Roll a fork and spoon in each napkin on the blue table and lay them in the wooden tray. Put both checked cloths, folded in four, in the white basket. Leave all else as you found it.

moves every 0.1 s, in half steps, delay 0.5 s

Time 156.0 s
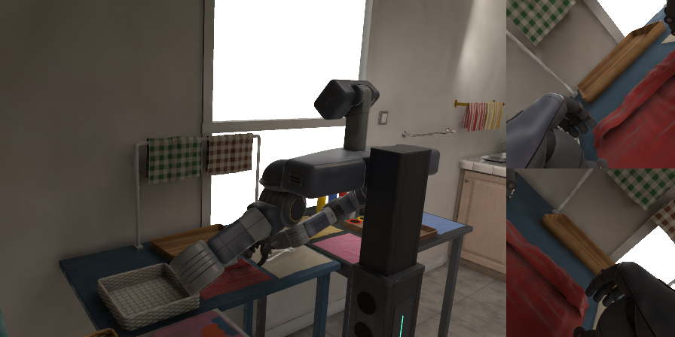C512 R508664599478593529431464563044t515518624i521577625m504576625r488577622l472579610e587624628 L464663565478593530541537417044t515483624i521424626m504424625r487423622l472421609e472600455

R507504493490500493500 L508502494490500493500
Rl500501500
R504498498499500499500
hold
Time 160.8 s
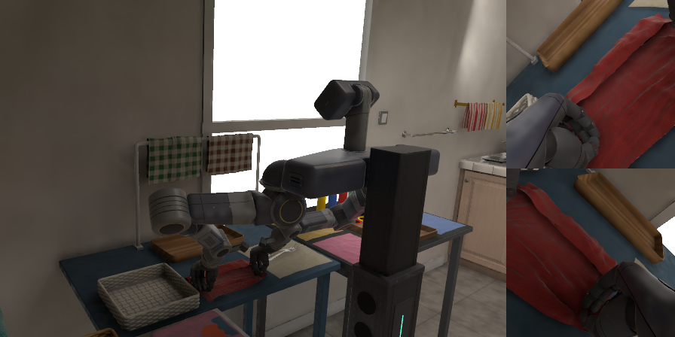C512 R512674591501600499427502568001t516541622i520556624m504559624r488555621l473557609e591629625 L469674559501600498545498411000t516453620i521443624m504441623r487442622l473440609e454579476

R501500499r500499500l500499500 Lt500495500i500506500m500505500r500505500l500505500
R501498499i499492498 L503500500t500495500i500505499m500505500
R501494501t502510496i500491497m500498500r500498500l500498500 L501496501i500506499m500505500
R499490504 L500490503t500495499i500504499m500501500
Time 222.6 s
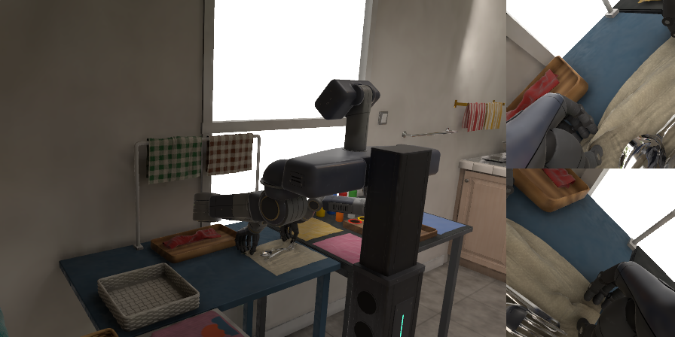C512 R546674671498600502427497568021t516532622i521566624m504570624r487568622l472570610e640621624 L503674638498600503545504411016t516465622i521436624m504433624r488436621l472434609e468601554

R503502494501500501500i500498500 L503504494499500501500t500496499i500503500l500502500
Rt500503499i500497500m500497500r500497500l500497500 L504504493t500497499i500502500m500502500r500502500l500502500
Rt500503499i500497500 Lt500499500r499502500l500502500
Rm500498500r500498500l500498500 Lt500502502i500500501m500500501r499502500l500502500
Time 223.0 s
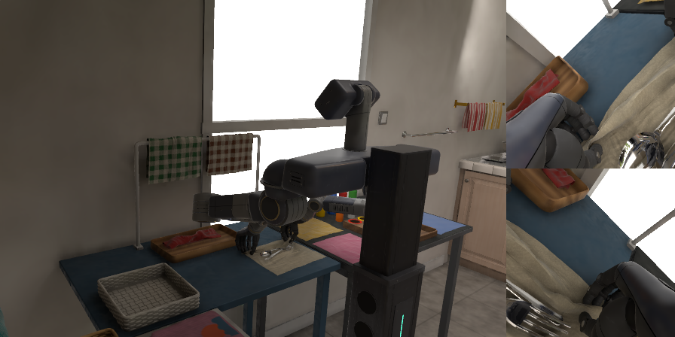C512 R546674671498600503427496568012t516537621i521561623m504566624r487564622l472566610e640621623 L503674638498600504545504411012t516463622i521438624m504436624r488438621l472436609e468601554

Rt500502500i500498500r500498500l500498500 Lt499505502i500499501r500502500
Rt500500501i500499500 Lt499505502i500498501l500502500
Rt499496502i500501501m500500501r500498500l500498500 Lt499505502m500500501r500502500l500502500
Rt499495502
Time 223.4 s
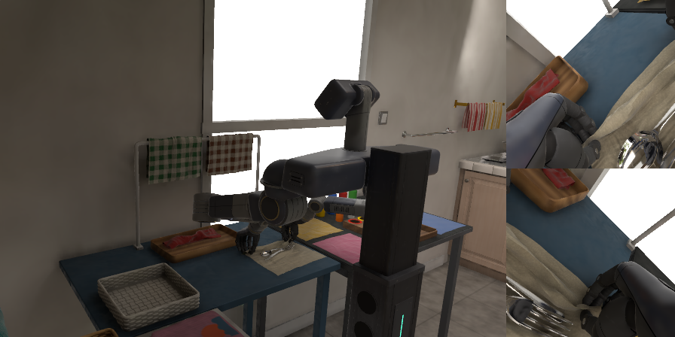C512 R547674671497600503427495568006t516540621i521559623m504563624r487561622l472563610e641622622 L504674638497600504545505411003t516458621i521442623m504439624r488440621l472438609e468601554

Rm500499501r500498500l501498500 Lt500505502
Rt500496502 Li500499501r500501500l500501500
Rt500498501i500499500m500499500 Lt500502500i500501500m500501500
Rt500504499i500497499m500498499r500499500l500499500 Lr500501500
R503502497t501509497i500493498m500496499l500499500 L500504494t500499500i500503500m500502500
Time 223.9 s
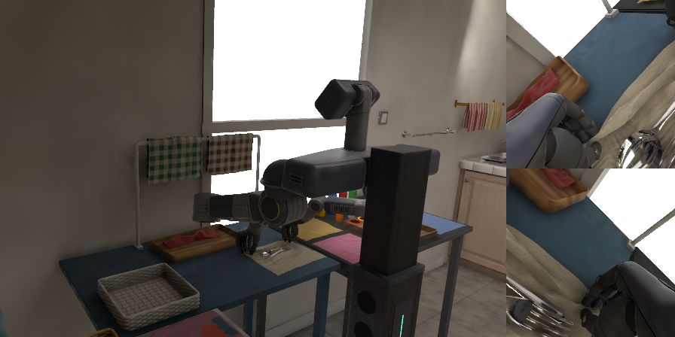C512 R547674671497600504427495568004t516540622i521558624m504561624r487558622l472560610e641622622 L504673638497600504545505411005t516460622i521442624m504439624r487443621l472441609e468601554

Rt501511496m500496499 L501504493t500493498i500505499m500503499
R503500497i500494498r500499500l500499500 L503502494t501488496i500507498m500504499
Rm500497499l500499500 L503502494t501488496i500507498m500504499r500501500l500501500
R503498497t501509497i499493498r500498500
Rm500497499l500499500 Lr500502500l500502500
Rt501510496m500497499 L501502496t501490496i499508497m500502499r500502500l500502500
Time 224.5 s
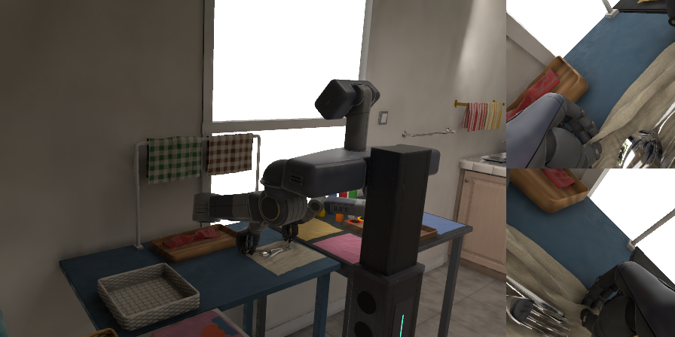C512 R547674671497600503427495568000t516542622i521556624m504558624r487556622l473558610e641622622 L504673637497600504545504411002t516460622i521444624m504442624r487445621l472443609e468601554

Ri500492497m500496499r500499500l500498500
Li499509497
Lm500502500r500501500
Rt501511496 Lt502490496
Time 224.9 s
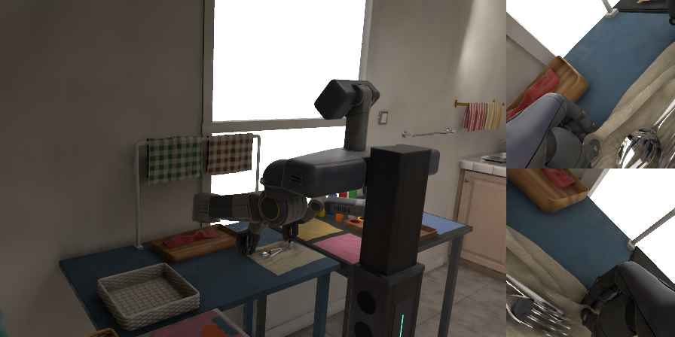C512 R547674671497600503427496568000t516542622i521556624m504557624r487554622l473557610e641622622 L504673637497600503545504411000t515456622i522444625m504445624r487445621l472443609e468601554

Ll500501500
Rr500499500 Lt502489496
Li499509497r500501500
Rm501496499 Lm500502499
L500500497i499510497l500501500
R500494497i499491497 L501498496t502488495e500492503
R501490496l500499500 L501492496m501503499
R501484496m500496498 L501486496r500501500
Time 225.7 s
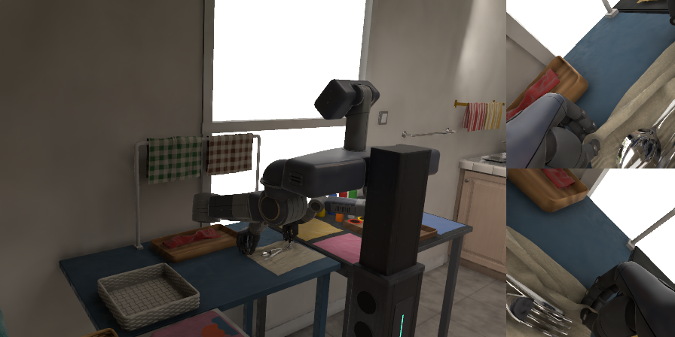C512 R547674671497600503427496568000t516542622i522556625m504557625r487552622l472555610e641622622 L504673637497600503545504411000t515456622i521444625m504446624r487448621l472446609e468601554

R501482496t501512495 L501482496
R501484496m500496498r500499500 L503482494i499510496
R501488496 L501488496
L500494497
hold
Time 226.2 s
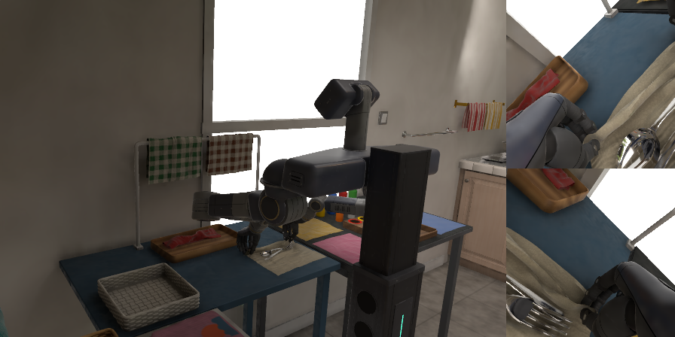C512 R547673670497600503427496568000t516542622i521556625m504556625r487552622l472554610e642622622 L504673637497600503545504411000t515456622i521444625m504446624r487449621l472447609e467600554

hold
R501494496501500501500 L501494496504500501500
R503490494506500503500t501514494i499490496m500495498 L504490493506500503500t502486494i500511496
R505488491507500504500 L505490488506500505500t503485494m500504499
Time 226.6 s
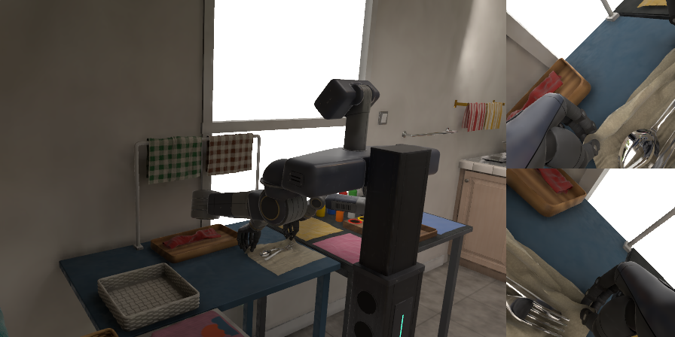C512 R548670670497600503427495568000t516542622i521556625m504556625r487551622l472554610e642621622 L504670636497600503545504411000t515456622i521444625m504446624r487450621l472447609e467598554

R507488490507502507500t501515494 L505488488507500507500
R507488490507500507500 L507488490510500507500
R507488490510500507500i499489496 L506490487510500507500i498512495m500504498l500501500
R509488487512500508500l500499500 L508490485509500508500t502485493i498513495r500501500e499494501
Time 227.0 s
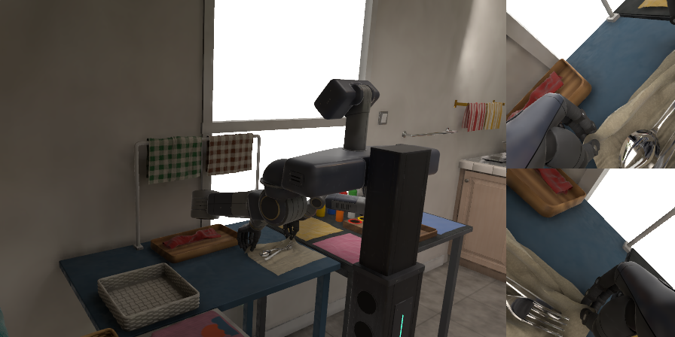C512 R548669670497600504427495568000t516542622i521556625m504556625r487551622l472554610e642621622 L505669636497600504545505411000t515456622i521444625m504446624r487450621l472447609e467598553

R509490484512500508500 L510490482510500509500
R512490484512500508500e521514468 L512490481513500509500
R513492482513500509500e522516461 L513494479513500509500
R515494481512500511500m500494498 L512496481510500509500
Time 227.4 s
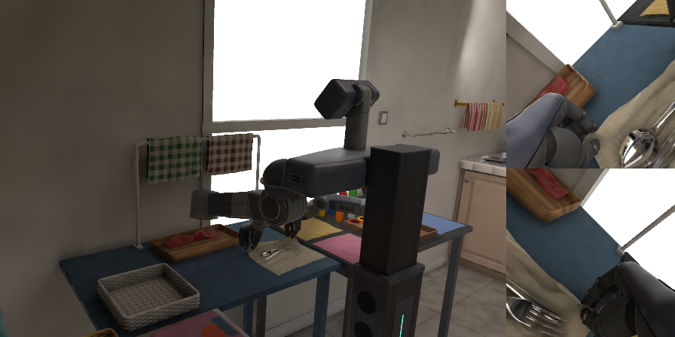C512 R549667669493599509427488568000t516542622i521556625m504556625r487551622l472554610e645623618 L506667635492599510545512411000t515456622i522444626m504447625r487450621l472447609e466599553

R513496479512500511500 L513498479510500509500
R513500479512500508500 L513500479512500508500
R513502479512500508500t501516494r500499500 L513502479512500508500
R513504482512500508500i499488496 L513502479510500509500
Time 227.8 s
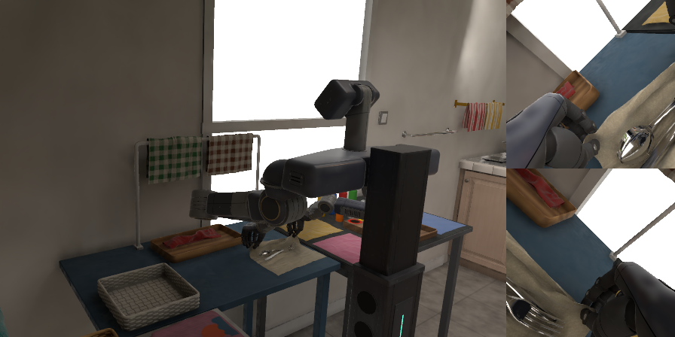C512 R551665666487597518428478566000t516542622i521556625m504556625r487551622l472553610e650626611 L508665632486597518544523413000t515456622i521444626m504447624r487450621l472448609e466599553

R513504482510500507500 L513504479509500508500e510510507
R513504482509500508500m501494497l500499500 L512506481510500507500e512510508
R512504484509500508500t501516493i500487495r500499500 L510506482510500507500
R508506485507500507500 L510506482507500507500
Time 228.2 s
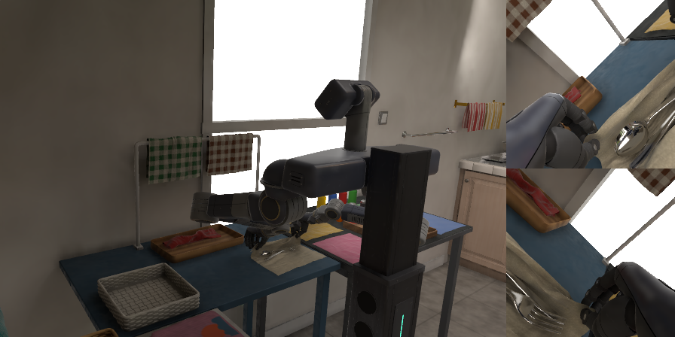C512 R554664663480594527431467564000t516542622i521556625m504556625r487551622l472553610e654631600 L510664628480594527542533415000t515456622i521444626m504447624r487451621l472448609e467601553

R508508488507500504500e506502473 L509508484507500507500
R509508490507500504500t501516493m500495498e515488489 L508510488509500505500
R508508488506500505500e523478504 L508510488507500504500
R507508490504500504500e520478510 L505508488504500504500
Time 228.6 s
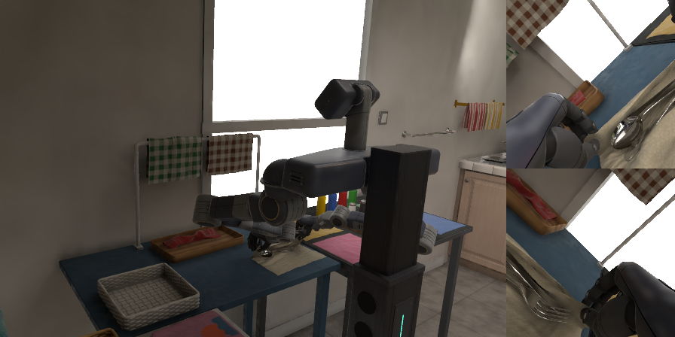C512 R556665660474590535433457561000t516543623i520556626m504555625r487550622l472553610e656634589 L513665625474590534539542418000t515456622i521444626m504447624r487451621l472448609e469604554

R505508491503500503500l500499500e515482511 L504506490504500504500
Re509490508 L503504494
hold
R500498497
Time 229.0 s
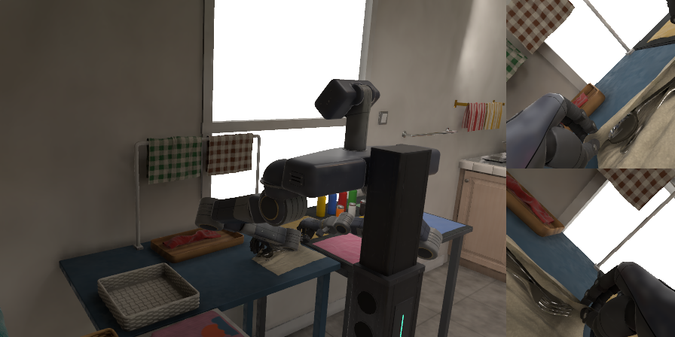C512 R558667657470587540435451558000t516543623i522556626m504554625r487549622l472552610e658635582 L515667622470587540537549421000t515456622i521444626m504447624r487451621l472448609e471607555

hold
hold
hold
R500502497 L500502497499500499500t502486494i499512495
